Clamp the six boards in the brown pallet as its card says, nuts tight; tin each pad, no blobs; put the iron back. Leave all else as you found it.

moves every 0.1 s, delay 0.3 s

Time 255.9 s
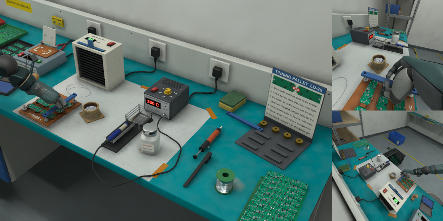C536 R407718554528585544577508436003t517533606i518558608m507545565e294624550

R500502500
hold
hold
hold
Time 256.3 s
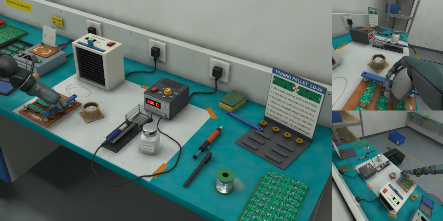C536 R407719554528585544577508436003t517533606i518558608m507545565e294625550

hold
hold
hold
hold
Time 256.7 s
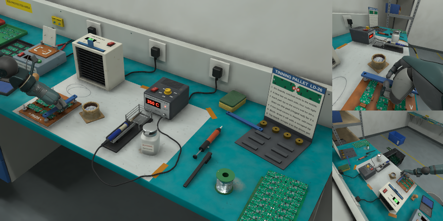C536 R407719554528585544577508436003t517533606i518558608m507545565e294625550

hold
hold
hold
hold
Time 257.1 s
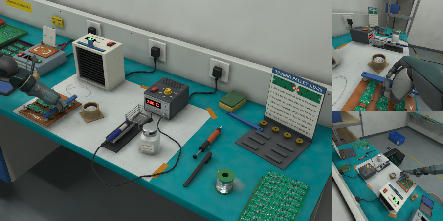C536 R407719554528585544577508436003t517533606i518558608m507545565e294625550

hold
hold
hold
R499503500
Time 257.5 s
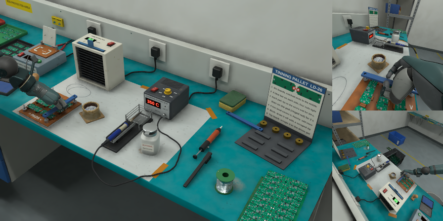C536 R407719554528585544577508436003t517533606i518558608m507545565e294625550

R499506500
R500509500
R500508500t500501499
R500505500i500499500
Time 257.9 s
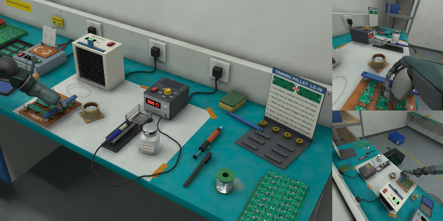C536 R407720554528585544577508436003t517533606i518558608m507545565e294626550

Rt500499500i500501500
Rt500496500i500503500
Rt500494500i500506499
R499500500t500496500i499507499m500499504
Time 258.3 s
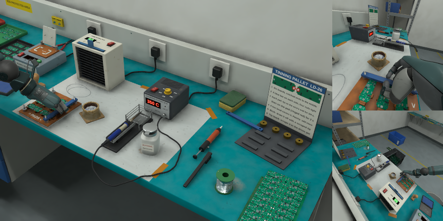C536 R407722554528585544577508436003t517533606i518558609m507545565e295628550

Rm500499507
Rm500499507
Rm500500505
hold
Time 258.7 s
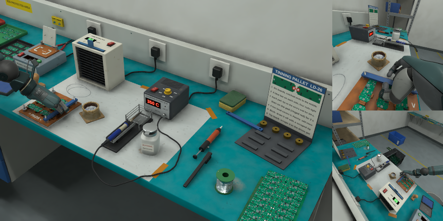C536 R407722554528585544577508436011t517528606i518565608m507544568e295628550

Rm500500502
hold
hold
R500490500
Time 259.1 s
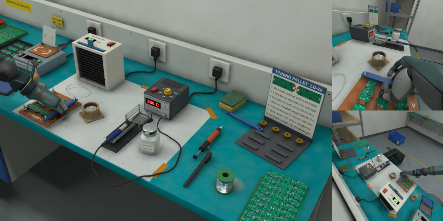C536 R407722554528585544577508436012t517528606i517566608m507544573e295628550

R499480500t500499500
R493475500
R486472500
R479467500
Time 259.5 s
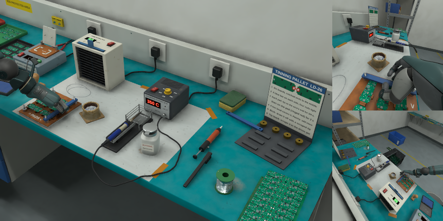C536 R407718554528585544577508436012t517528606i517566608m507544574e294625550

R473462500
R471460500
R471459500
R471460501
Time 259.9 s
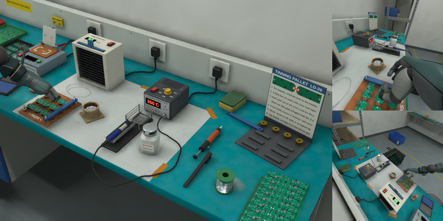C536 R398704554529585544577507436013t517527606i517566608m507544574e287609550

R470460501500500501500
R470460501
R471459501
R472461500
